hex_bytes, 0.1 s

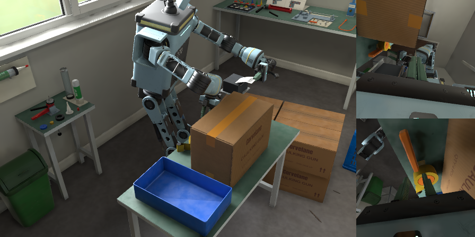R 121 1167 1672, -24 92 -30, 77 -1 -64, 32. L 427 1005 1830, -59 0 -81, 0 -100 0, 0. Base. Camera 1293, -2 57 82, 100 3 0

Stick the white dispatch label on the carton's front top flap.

7CB80976F81D83E861FFF821871840805876802FEC800800800
